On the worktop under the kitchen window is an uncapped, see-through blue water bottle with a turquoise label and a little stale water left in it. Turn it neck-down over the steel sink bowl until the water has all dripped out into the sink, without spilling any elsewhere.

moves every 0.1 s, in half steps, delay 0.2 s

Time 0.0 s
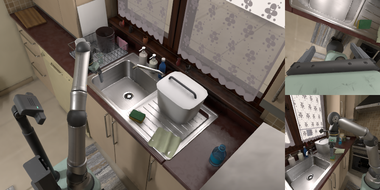C548 R438770515511599505592492462110e430756433

hold
R500496500
R500484500e500484500
R500470500e499466498
R500458500e500458500
R500450500e502460506
R500450500e502462506
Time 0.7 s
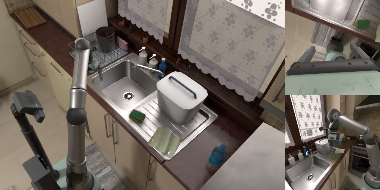C548 R438764515511599505592492462110e430750433

R500456500e499460503
R500458500e500458500
R500458500e500458500
R500458500e500458500
R500460500e500458500
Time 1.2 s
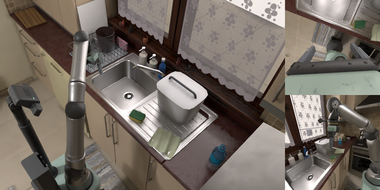C548 R438750515511599505592491462110e430739434

R500462500e500460500
R500464500e501460497
R500474500e498458489
Re499474491
hold
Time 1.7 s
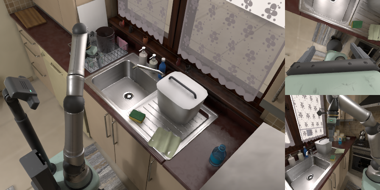C548 R438741515511599505592492462110e430728433

hold
hold
hold
R513504494503504501500
R528512484506510498500
R545518470509518499500
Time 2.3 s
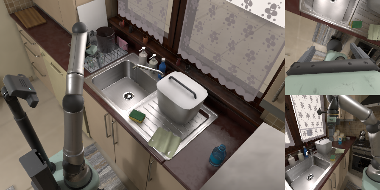C548 R438741515511599505592492461110e430727432

R557522463513526498500
R567526460515530497500
R571528454514532495500
R575530454513534494500
R577530453514534493500
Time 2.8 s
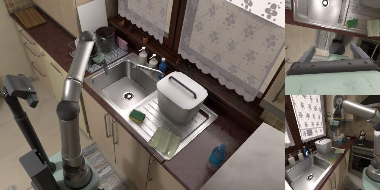C548 R453747506515598513581495442110e425723414

R577530450514532493500
R582532447513532491500
R585532447512530489500
R587532446511530488500
R586534444510528486500
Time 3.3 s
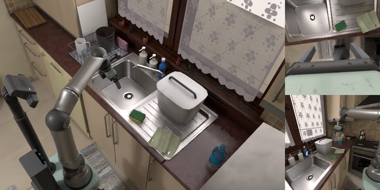C548 R475756492527594519559500419110e418722402

R587534443510526486500
R586532444510524486500
R586534444507522486500
R586534444505522487500
R587532443504520485500
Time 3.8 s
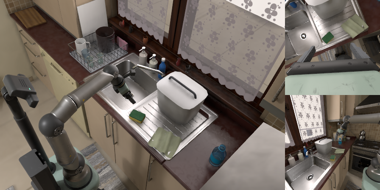C548 R501767475544588519535502406110e414722398

R587532443504518485500
R586534442504518485500
R584534443504516485500
R586534444502514484500
R586534444502514484500
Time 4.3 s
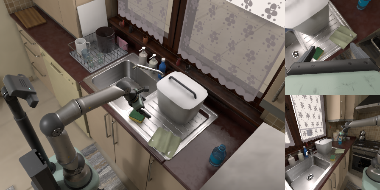C548 R523775461557581514520503402110e417722399

R587534446502512484500
R587534446502510484500
R587536446500508486500
R588536448500508486500
R588534448500506486500
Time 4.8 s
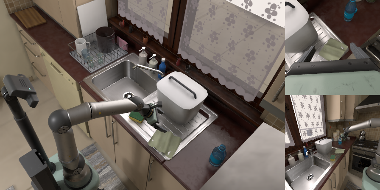C548 R546785445569572508509503400110e427722405

R589536449500504486500
R588536452500502486500
R589536454498500487500
R591538455498498487500
R593540459500496486500
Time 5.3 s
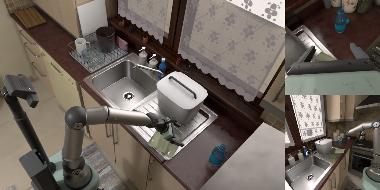C548 R570795431578563505505502400110e445725411

R592540464500494486500
R583538473499494488500
R574534484500496490500
R554524495500496493500
R534516501499498496500
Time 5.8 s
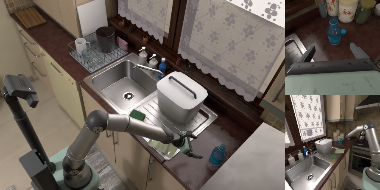C548 R594805421584554508509501400110e466733410

R516506499
hold
hold
R499500503
hold
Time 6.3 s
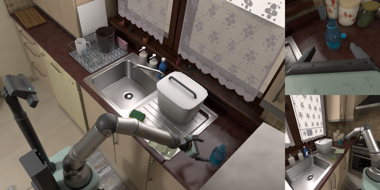C548 R600808421585552509510500400110e471736410

R501502502
R510508500
R520514501
R537528501
R551538504
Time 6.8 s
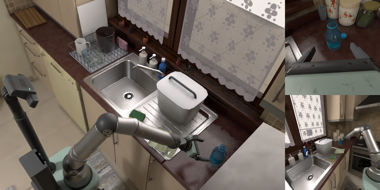C548 R602809421585552509510500400110e473737411

R562544506
R564542505
R558538504
R549532505
R538524503
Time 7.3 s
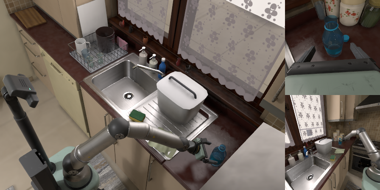C548 R618821423585552509510500400110e488749411

R532520500
R521512503
R512508504
R506504501
hold
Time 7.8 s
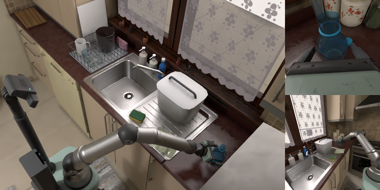C548 R626825423585552509510500400110e495756411

hold
R500498500499500498460
R500500500499500498460
R501500502500500500462
hold
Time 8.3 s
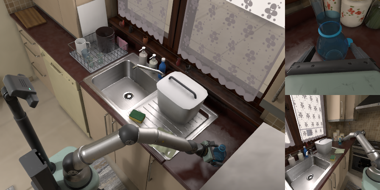C548 R626826423586551508510500400089e495756411

hold
hold
R500500500500500500490
hold
hold
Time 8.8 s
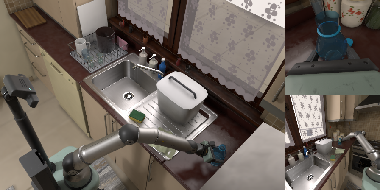C548 R626826423585551508510500400074e495757411

R498488501
R497474499
R494452499
R492442498
R492446498
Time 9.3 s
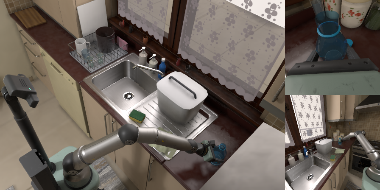C548 R626822423585551508510500400074e493754409

R494464499
R497482499
hold
hold
hold
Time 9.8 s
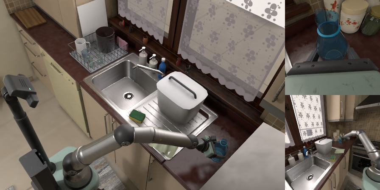C548 R624812423585551508510500400074e490751406

R483492507
R462484516
R438472530
R421468537500502500500
R410464542500504500500
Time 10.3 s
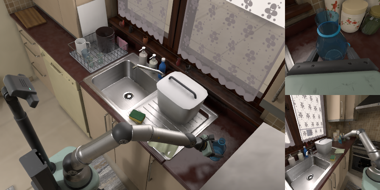C548 R619810426586551509510500400074e483745410

R406464547
R406466550
R407468551
R409474555500496500500
R411478558500494500500
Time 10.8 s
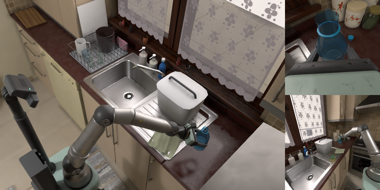C548 R594800438586551507509500400074e459732425

R417482559498492501500
R421486561498490501500
R421488561500488500500
R419490569500486500500
R418496575500484500500
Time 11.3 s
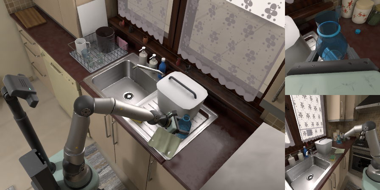C548 R571795453585551514516500401074e438727430

R419502579500482500500
R419504584498478501500
R420506586498476501500
R422506584500474500500
R421504587500472500500
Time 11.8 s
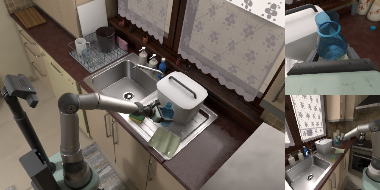C548 R546795477580551530535500406074e423726430

R424506588500472500500
R423506589500472500500
R422506592502470499500e497496485
R425504589504470499500e504496488
R427504588508470497500e498500501
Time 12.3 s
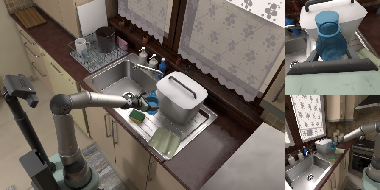C548 R527797499571551548556500417074e418725427

R426502594511470495500
R429502594515472494500
R431502595520472494500
R430500596523472494500
R433500597527474496500
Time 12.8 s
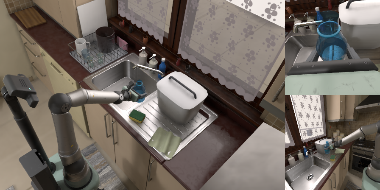C548 R507798525557542571577505436074e414727433

R434500595529476497500
R437500596530478499500
R439500595532480500500
R439500592532480500500
R441500588534482501500
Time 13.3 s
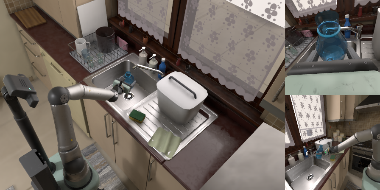C548 R488798551539519590589516458074e408737452

R445498586536484502500
R446500585535486505500
R448500584536486507500
R450500580534488508500
R452500576533488506500
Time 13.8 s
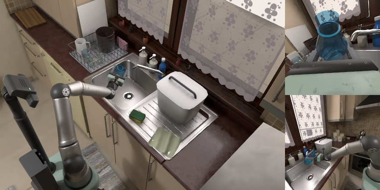C548 R473798576524490597593529480074e404753472

R459498561531490506500
R473500545522494504500
R484498526514496503500
R492498510
hold
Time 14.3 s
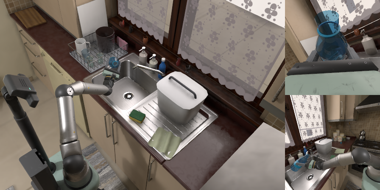C548 R462798593517465592593538498074e404767482

hold
hold
R500500500503494515500
R500500500506486534500
R502498499510480554500
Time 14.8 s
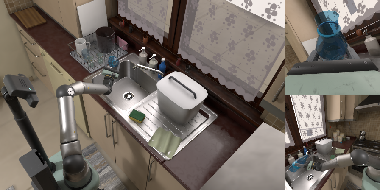C548 R462798593516464592591542500074e404767482

R502498499512474567500
R500498500513472569500
R500498500511474563500
R498500501508478555500
R500500500508482548500
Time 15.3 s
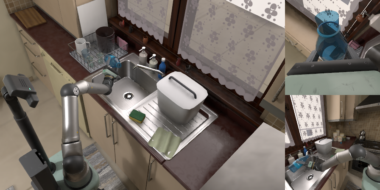C548 R462798593516464592550583524074e414762480

R500500500508484543500
R500498500508484543500
R500498500508482543500
R500500500508482543500
R500500500508484540500
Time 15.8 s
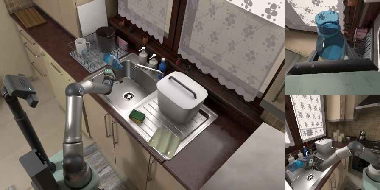C548 R462798593517464592510593534074e421759479

R500500500508484540500
R501498502508484543500
R500498500507482546500
R500500500509480549500
R502502499509478557500
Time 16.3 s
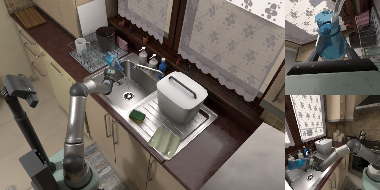C548 R462797593517464592466585540074e427757477

R500500500512472567500
R499498498514468578500
R500500500515468582500
R500500500514470578500
R500498500510476561500
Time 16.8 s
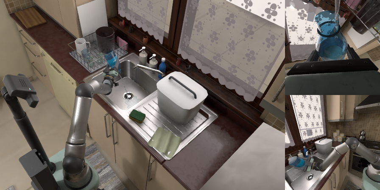C548 R462798593517464592415542531074e436756475

R500498500508482543500
R500500500505490521500
R501502502502498506500
hold
hold
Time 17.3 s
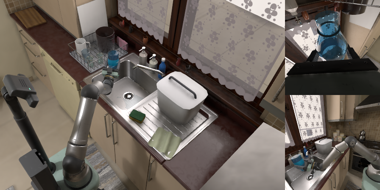C548 R462798593516465592402500517074e441757474

hold
hold
hold
hold
hold
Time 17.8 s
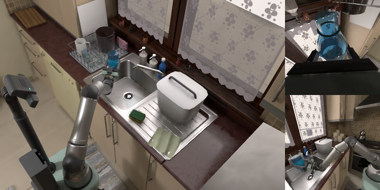C548 R462798593517464592402500518074e441757474

hold
hold
hold
hold
hold
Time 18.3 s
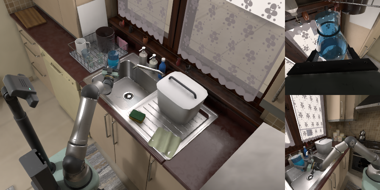C548 R462798593517464592402500518074e441757474

hold
hold
hold
hold
hold
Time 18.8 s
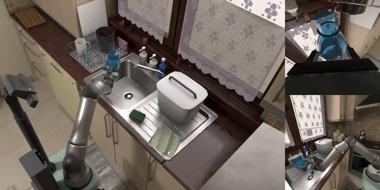C548 R462798593517464592402500518074e441757474

hold
hold
hold
hold
hold
